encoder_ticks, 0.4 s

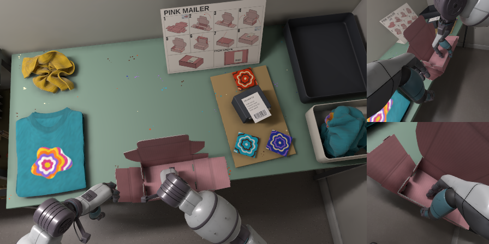R joints 63 14 -43 99 28 -108 46, 671 11 828, -42 -1 -91, 91 -1 -42, 55, tips 28 39 154, 29 106 159, 5 122 154. L joints 57 46 -24 113 68 -88 3, 645 232 945, -21 -4 -98, -77 62 15, 45, tips 22 -25 153, 30 -91 155, 6 -91 155. Torso joints 462. Base. Camera 557 -27 2106, 30 -4 -95, -13 -99 0
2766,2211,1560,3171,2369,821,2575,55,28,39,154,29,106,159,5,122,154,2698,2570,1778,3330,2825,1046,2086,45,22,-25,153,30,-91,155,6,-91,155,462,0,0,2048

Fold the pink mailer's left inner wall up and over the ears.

2765,2206,1566,3153,2389,813,2569,40,28,42,153,29,107,159,5,121,156,2776,2558,1720,3271,2845,1009,1887,46,22,-25,153,30,-91,154,6,-92,154,461,0,0,2048
